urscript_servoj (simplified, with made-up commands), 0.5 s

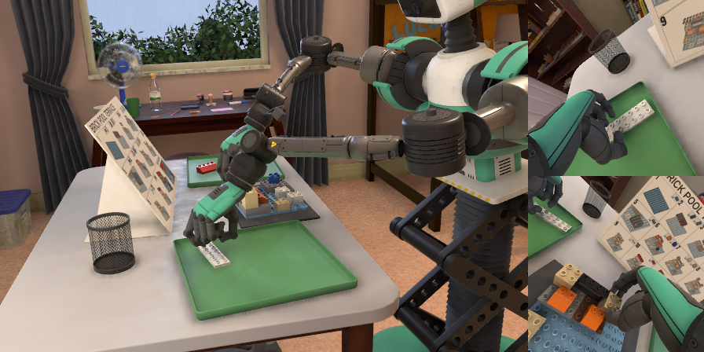R joints 123 59 -120 114 62 -54 64, 562 -202 73, 0 1 -100, 100 5 0, 26, tips 15 26 124, 24 67 125, 6 66 125, -10 41 61, -21 39 55. L joints 94 22 -90 73 49 -67 68, 682 62 26, 0 0 -100, -99 -13 0, 14, tips 17 -26 106, 17 -68 108, 6 -43 74, -10 -40 66, -21 -39 59. Torso joints 173. Base. Camera 830 966 459, -26 -92 -30, -96 29 -4
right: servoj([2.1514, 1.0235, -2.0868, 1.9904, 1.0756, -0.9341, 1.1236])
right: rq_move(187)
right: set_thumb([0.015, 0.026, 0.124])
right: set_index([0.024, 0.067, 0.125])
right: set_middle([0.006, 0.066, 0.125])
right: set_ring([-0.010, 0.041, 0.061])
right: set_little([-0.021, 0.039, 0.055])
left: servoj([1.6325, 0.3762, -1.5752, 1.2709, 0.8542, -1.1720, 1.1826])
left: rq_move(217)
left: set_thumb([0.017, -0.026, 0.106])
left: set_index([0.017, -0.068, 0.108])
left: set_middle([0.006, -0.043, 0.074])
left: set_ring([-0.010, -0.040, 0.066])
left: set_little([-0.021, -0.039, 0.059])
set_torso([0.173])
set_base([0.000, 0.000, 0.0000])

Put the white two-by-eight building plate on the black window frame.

right: servoj([2.1492, 1.0229, -2.0883, 1.9894, 1.0751, -0.9329, 1.1236])
right: rq_move(226)
right: set_thumb([0.017, 0.046, 0.119])
right: set_index([0.022, 0.057, 0.123])
right: set_middle([0.006, 0.057, 0.122])
right: set_ring([-0.010, 0.041, 0.057])
right: set_little([-0.020, 0.040, 0.053])
left: servoj([1.6050, 0.3430, -1.5858, 1.2182, 0.8256, -1.1432, 1.1839])
left: rq_move(218)
left: set_thumb([0.017, -0.026, 0.107])
left: set_index([0.017, -0.067, 0.108])
set_base([0.000, 0.000, -0.0002])
